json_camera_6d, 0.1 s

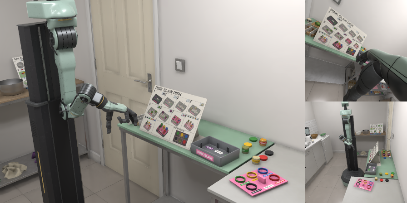R -157 127 1756, 19 91 36, 92 -29 26, 115, tips 19 -13 147, 31 125 149, 8 126 150, -13 49 80. Base. Camera 891, -4 -94 -33
{"arm": {"position": [-0.157, 0.127, 1.756], "rotation": [-0.347, -0.285, 0.893, 0.919, -0.292, 0.264], "gripper": 0.115, "thumb": [0.019, -0.013, 0.147], "index": [0.031, 0.125, 0.149], "middle": [0.008, 0.126, 0.150], "ring": [-0.013, 0.049, 0.080]}, "base": [0.000, 0.000, 0.000]}

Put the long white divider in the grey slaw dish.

{"arm": {"position": [-0.156, 0.127, 1.756], "rotation": [-0.347, -0.286, 0.893, 0.919, -0.291, 0.264], "gripper": 0.115, "thumb": [0.019, -0.013, 0.148], "index": [0.031, 0.125, 0.149], "middle": [0.009, 0.126, 0.149], "ring": [-0.013, 0.049, 0.080]}, "base": [0.001, 0.000, 0.071]}
